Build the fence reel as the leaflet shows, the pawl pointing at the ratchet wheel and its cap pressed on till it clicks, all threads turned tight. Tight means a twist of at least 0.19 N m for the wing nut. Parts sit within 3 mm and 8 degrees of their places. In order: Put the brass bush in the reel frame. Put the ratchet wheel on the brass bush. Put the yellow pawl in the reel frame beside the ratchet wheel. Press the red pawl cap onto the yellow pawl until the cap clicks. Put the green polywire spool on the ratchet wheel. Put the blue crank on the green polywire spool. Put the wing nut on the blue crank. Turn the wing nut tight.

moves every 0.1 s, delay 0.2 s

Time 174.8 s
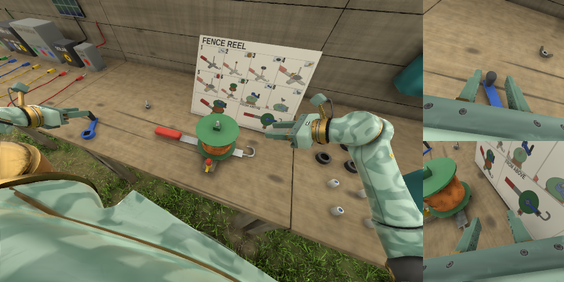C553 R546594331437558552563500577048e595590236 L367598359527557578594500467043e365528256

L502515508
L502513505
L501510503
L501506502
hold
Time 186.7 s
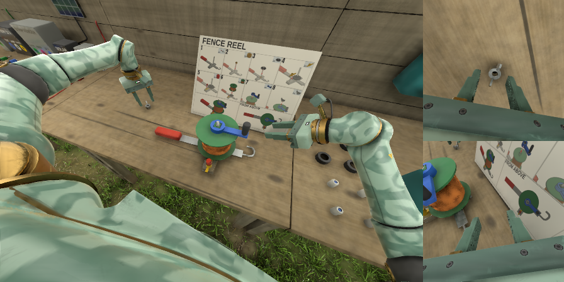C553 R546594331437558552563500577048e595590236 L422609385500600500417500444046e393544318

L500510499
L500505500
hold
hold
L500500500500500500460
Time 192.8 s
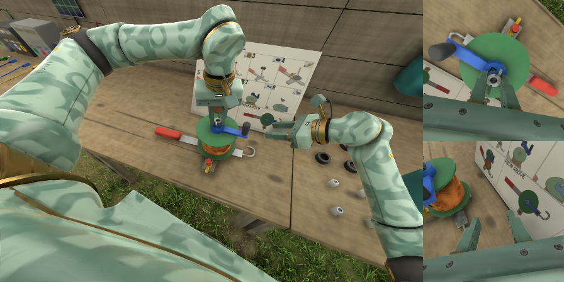C553 R546594331437558552563500577048e595590236 L503580326501600501400501501022e430534335

L498502498500550501500
L497502498500532501500
hold
hold
hold
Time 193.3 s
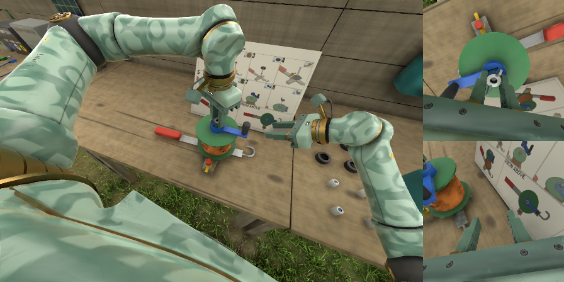C553 R546594331437558552563500577048e595590236 L503580326502600500445501583022e429529335

L499499500500500500500
hold
hold
hold
L499499500
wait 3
L499500500500500500538
hold
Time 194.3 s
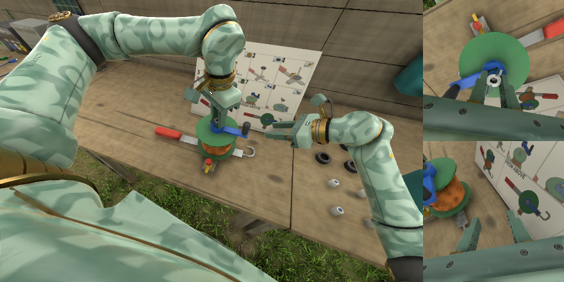C553 R546594331437558552563500577048e595590236 L503580326502600500446501584022e430528335

L500499499
hold
L500500499500495501500
L498501499500476501500
L497501499500458500500
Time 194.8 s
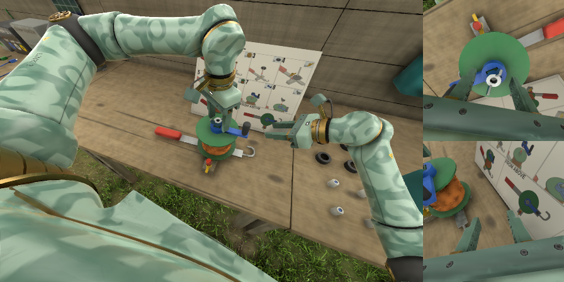C553 R546594331437558552563500577048e595590236 L503580325502600500445501584060e430528335

L498500499500450500500
L499500499499448500500
L500500500499448499500
L500499500500449499500e501514501
L500499500500449500500
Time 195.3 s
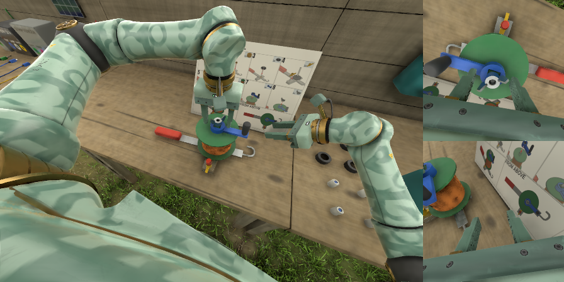C553 R546594331437558552563500577048e595590236 L503581325501600500401501517060e430532335

L500500500499449500500
L500500499499449499500
L500500499500449499500
L500499500500449500500e504513500
L500499500500448500500
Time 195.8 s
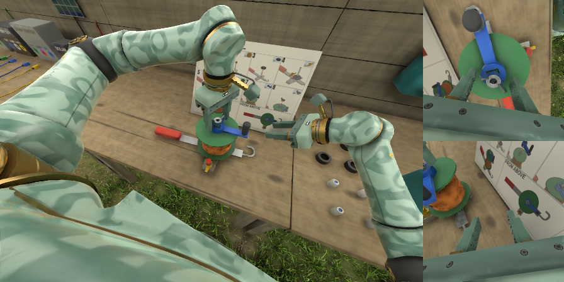C553 R546594331437558552563500577048e595590236 L503580325501600500431501428060e431538335

L500500499500448499500
L500500499500449499500
L500499500499449499500e501501500
L500499500499449500500e500497500
L500499500500448500500e501499500
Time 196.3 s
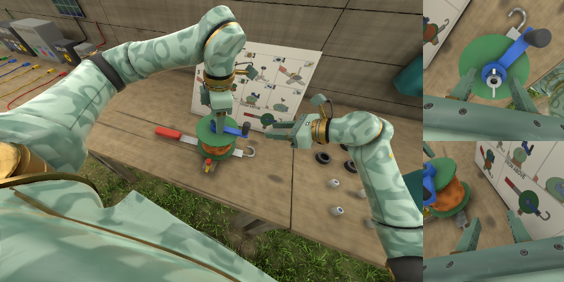C553 R546594331437558552563500577048e595590236 L503581325501600501513501401060e433545335

L500500499500448499500e500500500
L500500499500449499500
L500499500499449500500e501500500
L500499500499448499500e500496500
L500499499500448499500e499497500
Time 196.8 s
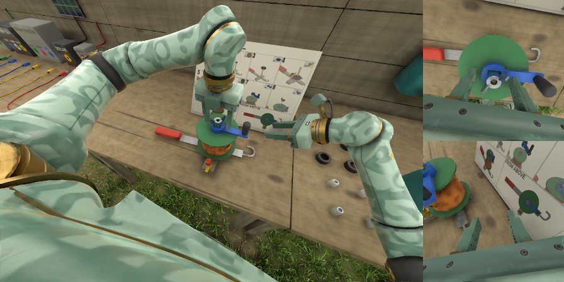C553 R546594331437558552563500577048e595590236 L503580325501600501593499464060e433545335

L500499499499449500500
L500499500499449500500e501501500
L500500500500448499500e500497500
L500499499500448499500e500498500
L500499499499448499500e500500500
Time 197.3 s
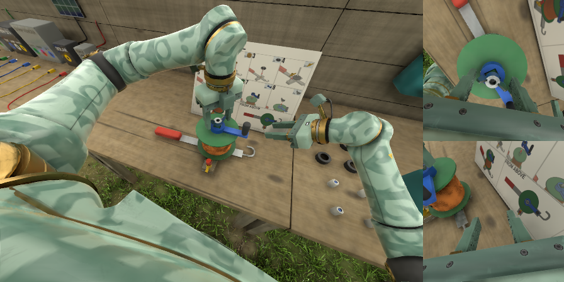C553 R546594331437558552563500577048e595590236 L503581326501600501582499557060e433545335

L500500500499449499500e500499500
L500500500499449500500
L499499499499448500500
L500499499500448499500
L500499500500454499500
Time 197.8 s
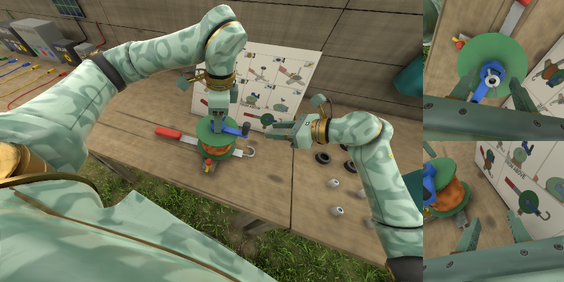C553 R546594331437558552563500577048e595590236 L503580326501600500498500600060e433545335

L500499500499472500500
hold
L500500499500499500500
L499500499501500500460
L499500499500501500460
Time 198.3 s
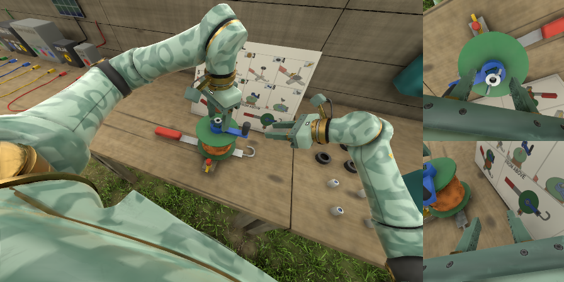C553 R546594331437558552563500577048e595590236 L503580326501600500446500584060e435549335

L500499500500501500460
L500499500500500500476
hold
hold
L500499500500505500500
L500500500501524500500
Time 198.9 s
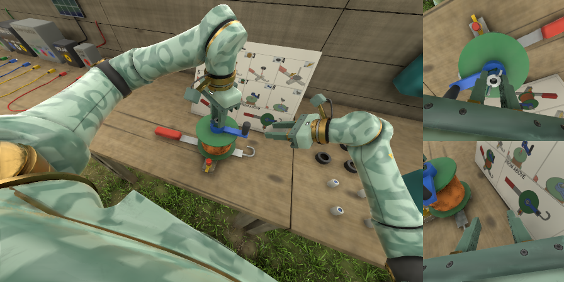C553 R546594331437558552563500577048e595590236 L503580325501600500446500584022e435549335

L500500500501543500500
L500500500501550501500
L500500500501552501500
L500500501501552500500
L500500501501552500500
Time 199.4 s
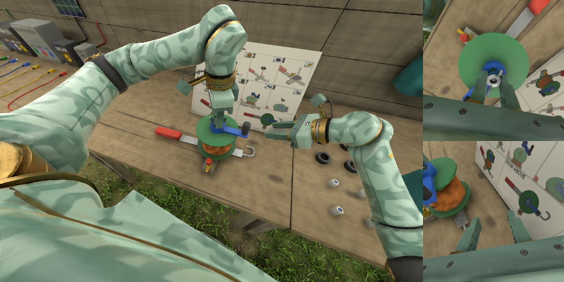C553 R546594331437558552563500577048e595590236 L503580325501600500497500600022e433545335

L500500501502552501500
L500500501502552500500
L500500501502552500500
L500500501502552500500
L500500501501552500500
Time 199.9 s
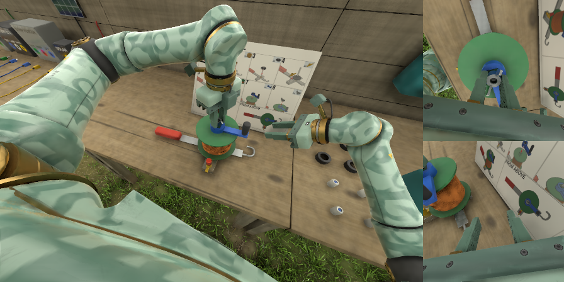C553 R546594331437558552563500577048e595590236 L503580325501600500581500558022e432538335

L501500501501552500500
L501500501502552500500
L501500501502552500500
L501500501501552500500
L501500501501552500500
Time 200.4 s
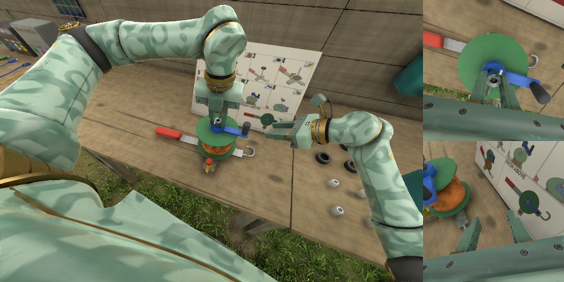C553 R546594331437558552563500577048e595590236 L503580325500600500593500464022e431532335

L502500501501552500500
L502500501501552500500
L502500501501551499500
L502500500501552499500
L502500500502552500500
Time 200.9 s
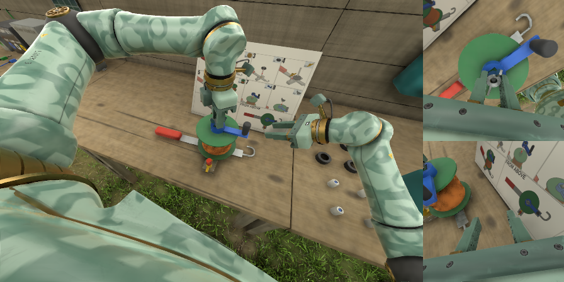C553 R546594331437558552563500577048e595590236 L503581325500600500522500403022e431526334

L502500500501552500500
L502500500501552499500
L502500500501552499500
L502500499501552500500
L502500499501552500500
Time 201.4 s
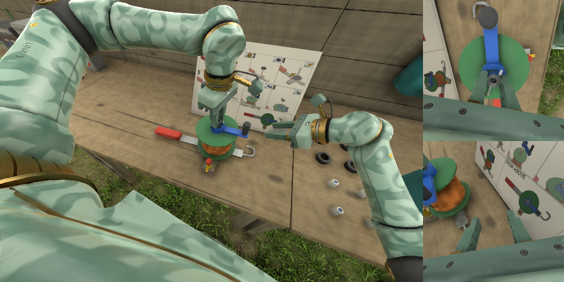C553 R546594331437558552563500577048e595590236 L503581326500600500439500421022e430522334

L502500499501552499500
L502500499501552499500
L501500499501553499500
L501500499501553499500
L501500499501552500500
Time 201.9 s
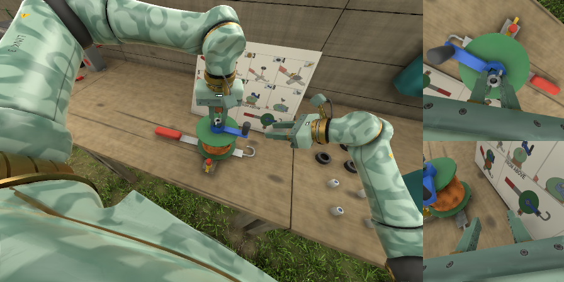C553 R546594331437558552563500577048e595590236 L503581326500600500401500516022e430518333

L501500499501547500500
L501500499501527500500
L501500499501509500500
hold
hold
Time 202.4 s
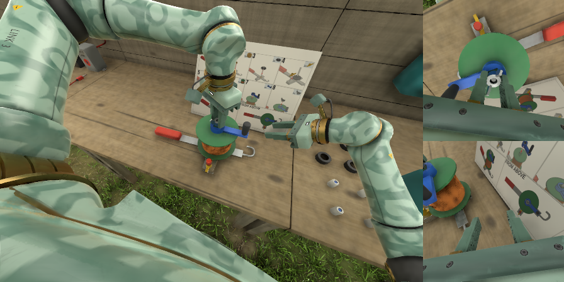C553 R546594331437558552563500577048e595590236 L503581326500600500444500583022e431516332

L500500499500500500538
hold
hold
hold
L500499500500495499500
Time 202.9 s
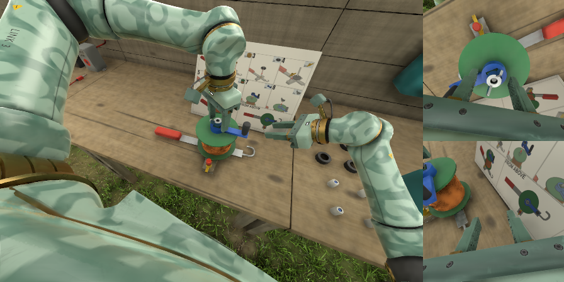C553 R546594331437558552563500577048e595590236 L503581325500600500446500584060e431515332

L500499500500476499500
L500500499500457500500
L500500499499450500500
L500500500499449500500
L499499500499449500500
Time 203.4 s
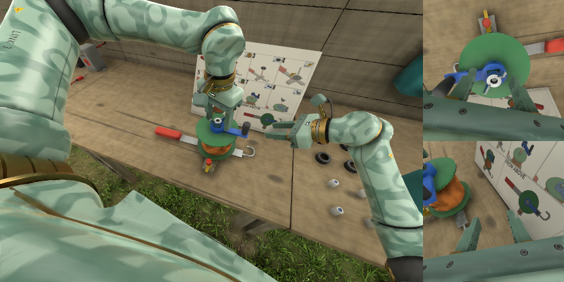C553 R546594331437558552563500577048e595590236 L503581326501600500427500568060e430517332

L499499500500449500500
L500500499500448500500
L500500499500449499500
L500500500499448499500
L499499500499448499500
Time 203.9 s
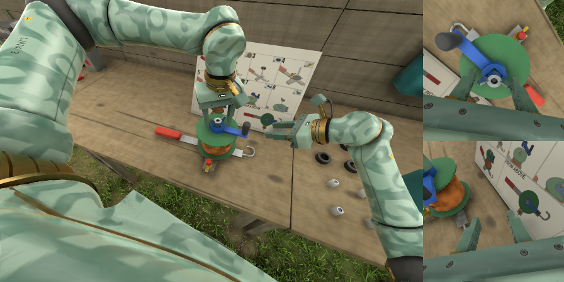C553 R546594331437558552563500577048e595590236 L503581326500600501405500469060e430520333

L499499500500448500500
L500500499500448500500
L500500499499448500500
L500499500499449499500
L500500500500449499500
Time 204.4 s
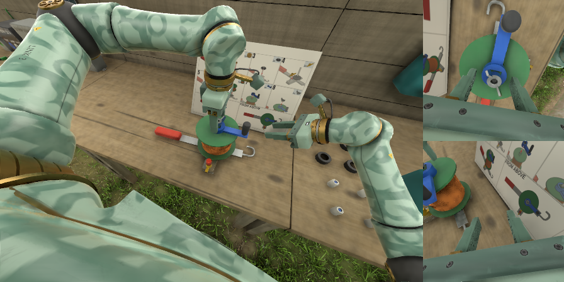C553 R546594331437558552563500577048e595590236 L503581326501600501464501407060e430524334

L500500499500448500500
L500499499499448500500
L499499500499449500500
L499500500500449500500
L500500500500449499500
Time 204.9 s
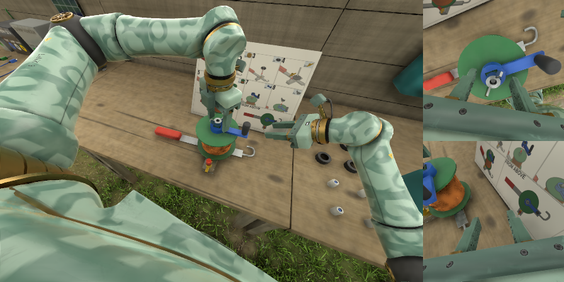C553 R546594331437558552563500577048e595590236 L503581326501600500566500425060e430529335

L500500499500449499500
L499500499499449500500
L500499500499449500500
L500499500500449500500
L500500499500449500500
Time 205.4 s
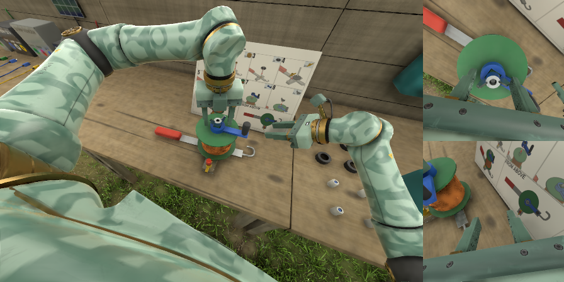C553 R546594331437558552563500577048e595590236 L503581326501600500599499512060e431535335

L500500499499449499500
L500499500499448499500
L499500500500449500500
L500500499500449500500
L500499499499449499500
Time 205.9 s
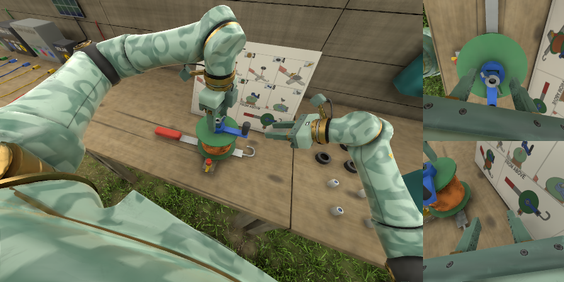C553 R546594331437558552563500577048e595590236 L503581326501600500545499589060e432541335

L500499500499449499500
L499500500500454500500
L500500499500472500500
hold
hold
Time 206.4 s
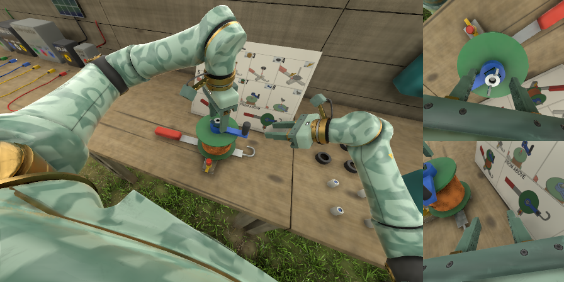C553 R546594331437558552563500577048e595590236 L503581326501600501453500588060e434547335

L499499500500500500460
L499499500500500500460
L500500499500501500460
L500500500500501500475
L500500500500500500500
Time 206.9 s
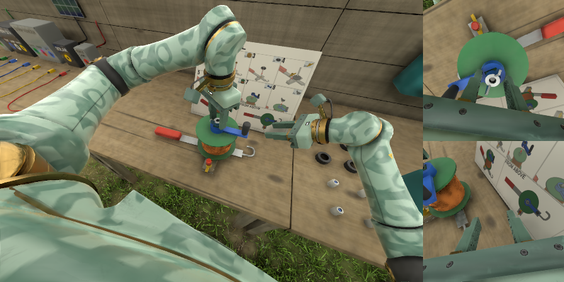C553 R546594331437558552563500577048e595590236 L503581326501600501446500584039e434548335

hold
L500500500500505500500
L500500500500524500500
L500500500501543500500
L500500500501552501500e497490501
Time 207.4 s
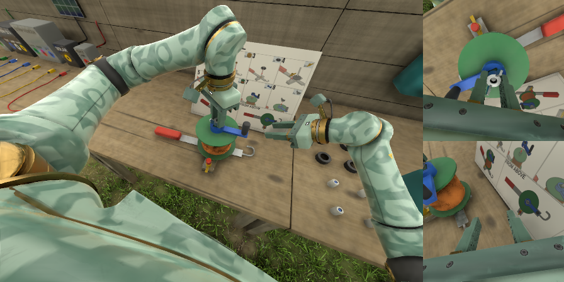C553 R546594331437558552563500577048e595590236 L503581326501600500453500588022e434548335

L500500500501553501500
L500500500501552500500
L500500500502552500500
L500500500502553500500
L500500501502553500500
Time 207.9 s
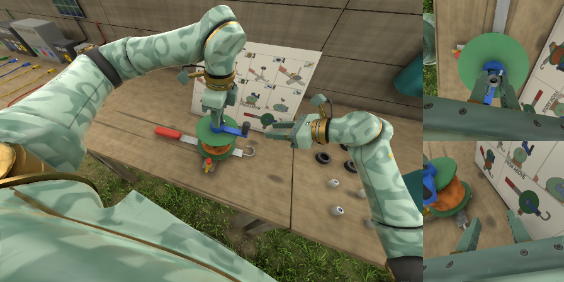C553 R546594331437558552563500577048e595590236 L503581326501600499546500589022e432542335

L500500501502552500500
L500500501502552500500
L500500501502552500500
L501500501502553500500
L501500501501553500500
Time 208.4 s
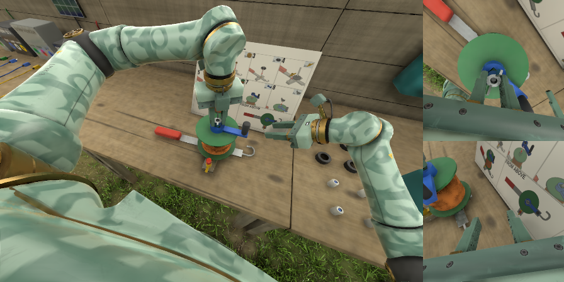C553 R546594331437558552563500577048e595590236 L503581325501600500600499510022e431535335

L501500501501552500500
L501500501501552500500
L501500501501552500500
L502500500502553499500
L502500500502553499500
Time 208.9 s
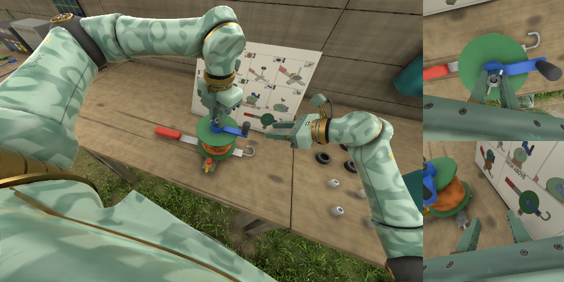C553 R546594331437558552563500577048e595590236 L503581326500600500562500422022e430529335

L502500500501552500500
L502500500501552500500
L502500500501553500500
L502500499501552500500
L502500499501553500500
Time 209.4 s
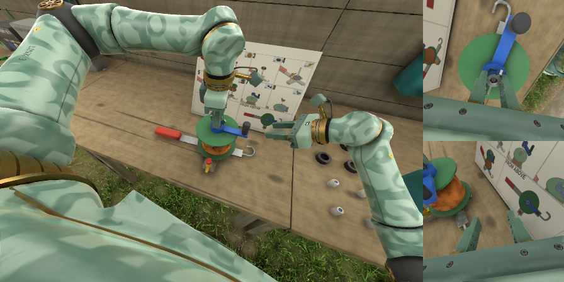C553 R546594331437558552563500577048e595590236 L503581326501600500468500405022e430524334

L502500499501553500500
L502500499501553499500
L502500499501552499500
L502500499501553499500
L501500499501553499500
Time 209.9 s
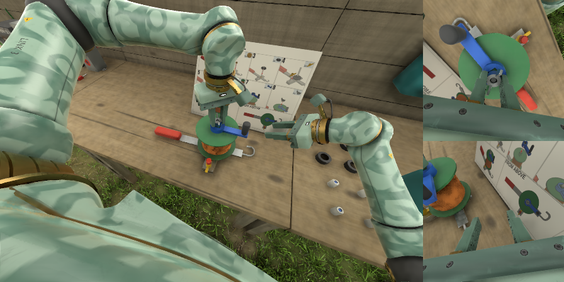C553 R546594331437558552563500577048e595590236 L503581326500600500403500475022e430520333

L501500498501553499500
L501500498501553500500
L501500498501553500500
L501500499501547500500
L501500499501528500500
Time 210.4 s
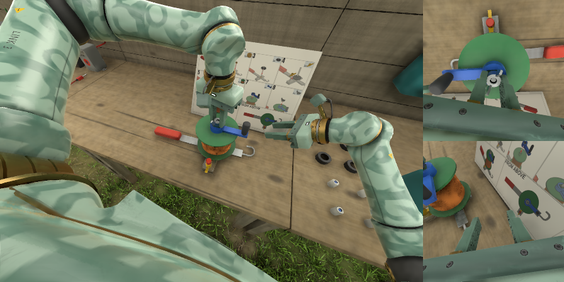C553 R546594331437558552563500577048e595590236 L503581326500600500427500568022e430517332

L501500499501510500500
hold
hold
L500500499500500500538
hold
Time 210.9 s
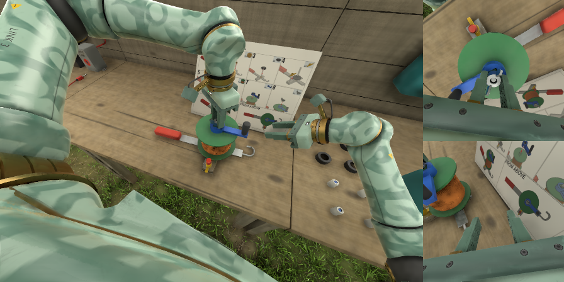C553 R546594331437558552563500577048e595590236 L503581326500600500455500589022e431515332

hold
hold
L500500499500494499500
L500500499500476499500
L500500500500458500500
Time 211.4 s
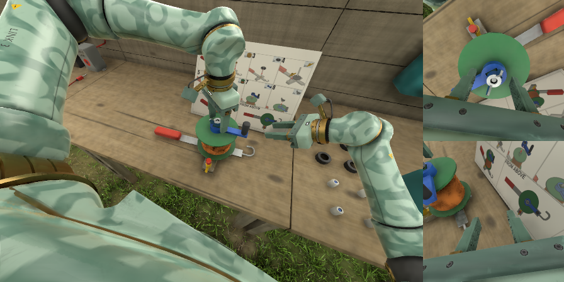C553 R546594331437558552563500577048e595590236 L503581326501600500454500589060e430515332

L500499500499450500500
L500499500499448500500
L499500499499448500500
L499500499500448500500
L500500500500448499500
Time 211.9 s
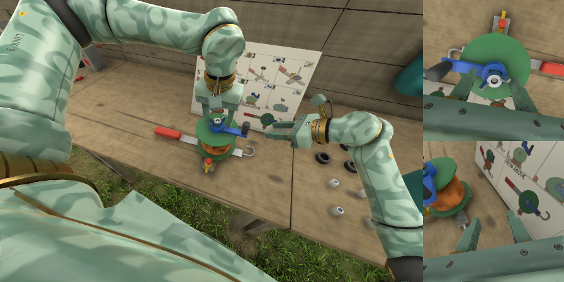C553 R546594331437558552563500577048e595590236 L503581326501600500404500527060e430518333

L500499500499448499500
L500499500499449500500
L500499499499449500500
L500500499500448499500
L499500500500448499500
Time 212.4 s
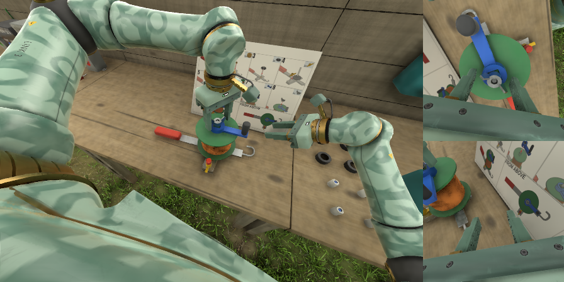C553 R546594331437558552563500577048e595590236 L503581326501600500424501435060e430522333

L499500500499448500500
L500500499499449500500
L500499499500449500500
L499499500500449500500
L499500500499448499500
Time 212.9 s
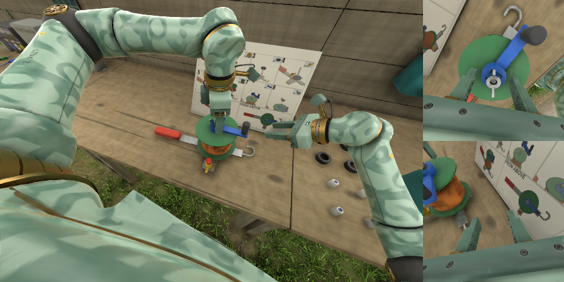C553 R546594331437558552563500577048e595590236 L503581326501600500512500401060e430526334

L500500500499448499500
L500500499500449500500
L500499499500449500500
L500499499499449500500
L500500500499448500500
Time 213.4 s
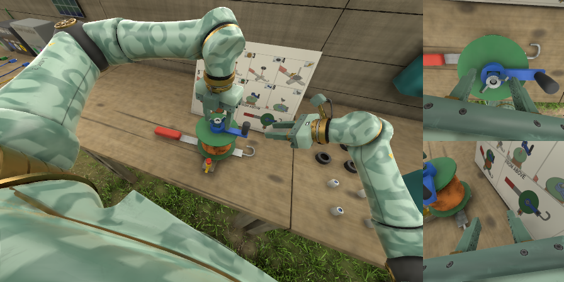C553 R546594331437558552563500577048e595590236 L503581326501600501589499455060e430531335

L500500500500448500500
L500500500500448500500
L499499499500448499500
L499499499500449499500
L500500500499449499500
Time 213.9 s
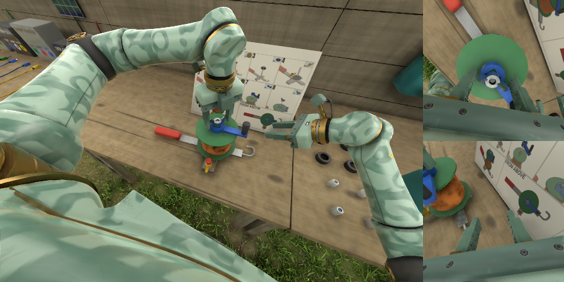C553 R546594331437558552563500577048e595590236 L503581326500600501592499540060e431537335

L500500500499449500500
L500500500499448500500
L500499499500448499500
L500499499500449499500
L500500500499454500500
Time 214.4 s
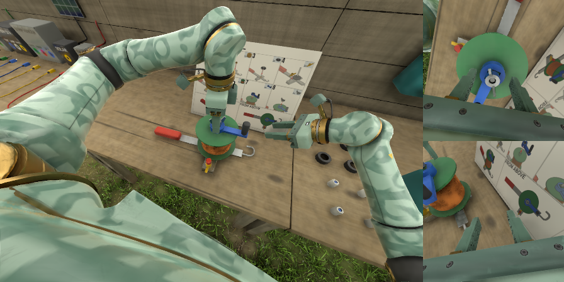C553 R546594331437558552563500577048e595590236 L503581326501600500517500599060e432543335

L500500500499473500500
L500500500500491500500
L499500499
L499499499500500500460
L500499499500500500460
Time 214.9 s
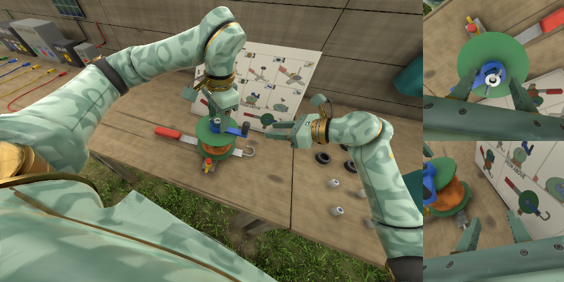C553 R546594331437558552563500577048e595590236 L503581326501600500455500589060e434548335

L500500500500500500460
L500500500500501500477
L500500500500505500500
L500500500501524500500
L500500500501543500500
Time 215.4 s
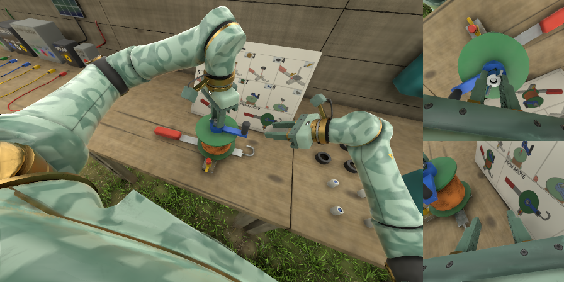C553 R546594331437558552563500577048e595590236 L503581326501600500456500590022e434548335

L500500500501550501500
L500500500501551501500
L500500500501551500500
L500500501502552500500
L500500501502552501500
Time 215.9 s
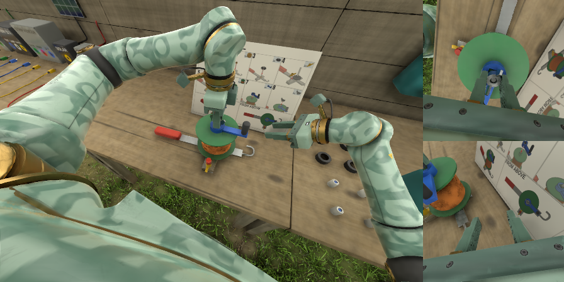C553 R546594331437558552563500577048e595590236 L503581326501600500535500594022e432542335

L500500501502552500500
L500500501502551500500
L500500501502552500500
L500500501501552500500
L501500501501551500500
